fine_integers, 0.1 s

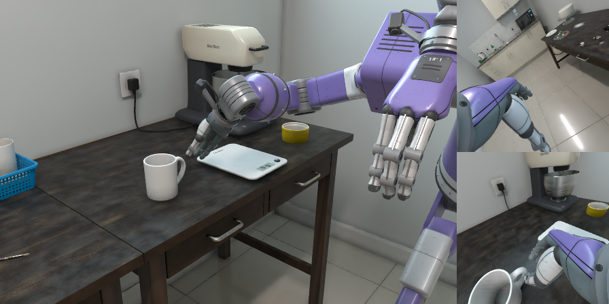R 297 -609 99, 44 -43 -78, -84 -51 -19, 28, tips 15 26 124, 21 68 125, 4 69 125, -13 69 122. L 483 -47 279, 0 0 -100, -100 0 0, 96, tips 15 12 123, 21 -106 124, 4 -106 125, -13 -107 122. Camera 971 103 489, -70 -61 -37, -66 75 -1
29708,-60898,9935,24289,-14625,9588,2782,1510,2552,12407,2086,6801,12536,405,6868,12537,-1280,6908,12152,48305,-4669,27927,22217,-22208,-9,9600,1507,1199,12309,2107,-10570,12422,399,-10624,12529,-1252,-10686,12156

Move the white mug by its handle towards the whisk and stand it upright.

27807,-61216,14135,25596,-13068,9852,2768,1515,2550,12408,2083,6807,12535,407,6875,12534,-1276,6945,12151,48278,-4656,27942,22222,-22207,-1,9600,1507,1199,12309,2107,-10570,12422,399,-10624,12529,-1252,-10686,12156
